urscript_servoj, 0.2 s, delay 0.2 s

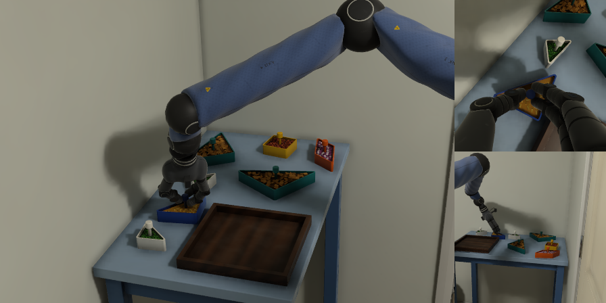R joints 113 18 -136 72 -70 4 -73, 1017 -334 61, 26 -41 -87, -84 -55 1, 7, tips 0 -18 176, 15 11 178, -15 12 177. Torso joints 568. Base. Camera 314 1020 931, 35 -83 -44, -93 -37 -4
servoj([1.9682, 0.3221, -2.3661, 1.2539, -1.2188, 0.0675, -1.2818])
rq_move(243)
set_thumb([0.000, -0.018, 0.176])
set_index([0.015, 0.011, 0.178])
set_middle([-0.015, 0.012, 0.177])
set_torso([0.568])
set_base([0.000, 0.000, 0.0000])

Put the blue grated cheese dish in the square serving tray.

servoj([1.9894, 0.3318, -2.3607, 1.2763, -1.2253, 0.0655, -1.2848])
rq_move(255)
set_thumb([0.000, -0.007, 0.172])
set_index([0.015, 0.003, 0.175])
set_middle([-0.015, 0.005, 0.175])
set_base([0.000, 0.000, 0.0001])
